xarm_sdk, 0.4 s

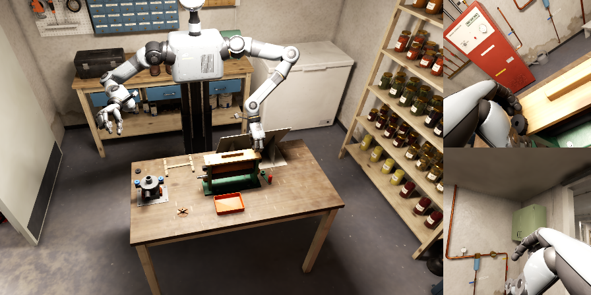R 593 -420 558, 81 14 -56, 51 -63 59, 19, tips 16 22 123, 26 70 125, 6 44 75, -13 40 67. L 475 234 254, -1 0 -100, -99 -15 1, 47, tips 17 -13 124, 26 -76 125, 6 -77 124, -13 -41 61. Base. Camera 1579 -203 1288, -73 17 -66, 22 98 1
right.set_servo_cartesian([592.8, -420.1, 557.8, 134.0, -35.6, 70.5])
right.set_gripper_position(166)
right.move_thumb(16.5, 21.9, 123.1)
right.move_index(25.6, 70.5, 125.1)
right.move_middle(5.6, 43.9, 75.0)
right.move_ring(-13.1, 40.3, 66.6)
left.set_servo_cartesian([475.2, 234.1, 253.8, 179.7, 0.0, -81.6])
left.set_gripper_position(414)
left.move_thumb(16.7, -13.4, 123.5)
left.move_index(26.2, -76.0, 124.6)
left.move_middle(5.6, -77.3, 124.2)
left.move_ring(-13.3, -41.0, 61.4)
base.move(0.0, 0.0, 0.0)

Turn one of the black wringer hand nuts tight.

right.set_servo_cartesian([593.6, -420.6, 556.9, 134.0, -35.5, 70.4])
right.set_gripper_position(165)
right.move_thumb(16.6, 22.0, 123.1)
right.move_index(25.8, 70.5, 125.1)
right.move_middle(5.6, 44.0, 75.0)
right.move_ring(-13.3, 40.3, 66.0)
left.set_servo_cartesian([476.2, 234.7, 253.8, 180.1, 0.5, -39.1])
left.set_gripper_position(356)
left.move_thumb(16.7, -18.4, 123.5)
left.move_index(26.5, -75.3, 124.3)
left.move_middle(5.6, -75.3, 124.3)
left.move_ring(-13.3, -40.0, 66.4)
